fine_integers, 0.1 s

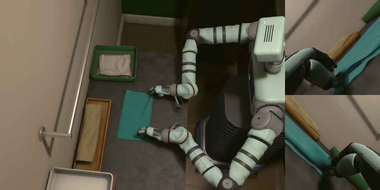R 588 35 20, 57 -5 -82, 82 -6 57, 0, tips 11 31 106, 15 40 105, 4 39 106. L 611 254 22, 57 -5 -82, -82 7 -57, 24, tips 13 -21 104, 18 -58 105, 3 -58 105. Base. Camera 584 797 1471, 3 -46 -89, -100 -9 2
58798,3458,1989,19349,17859,5610,0,1074,3140,10565,1463,4039,10468,365,3895,10609,61059,25371,2221,-18017,19574,-6173,2402,1282,-2117,10415,1792,-5759,10503,348,-5798,10495,0,0,0

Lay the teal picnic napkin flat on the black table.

58806,3452,1968,19349,17859,5606,0,1455,5248,9772,1652,2891,10015,413,3257,10251,60919,25426,2708,-18086,19828,-5968,3302,1282,-1317,10415,1792,-6359,10503,348,-6398,10495,-22,-1,0
